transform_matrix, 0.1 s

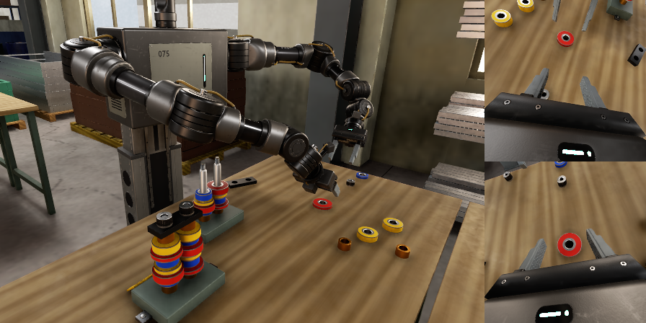R 509 239 64, -13 73 -67, 99 16 -1, 78. L 455 419 100, 18 -72 -66, -97 -25 0, 62. Base. Camera 1010 -574 518, -67 64 -37, 68 73 2
right matrix: -0.104 0.987 -0.125 0.509 0.663 0.162 0.731 0.239 0.742 -0.007 -0.671 0.064; gripper: 0.078
left matrix: 0.166 -0.969 0.184 0.455 -0.643 -0.248 -0.725 0.419 0.748 0.002 -0.664 0.100; gripper: 0.062
base: 0.000 0.000 0.000

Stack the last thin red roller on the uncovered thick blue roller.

right matrix: -0.098 0.989 -0.114 0.510 0.664 0.151 0.733 0.247 0.741 -0.004 -0.671 0.049
left matrix: 0.210 -0.946 0.245 0.465 -0.631 -0.323 -0.706 0.476 0.747 -0.006 -0.665 0.087
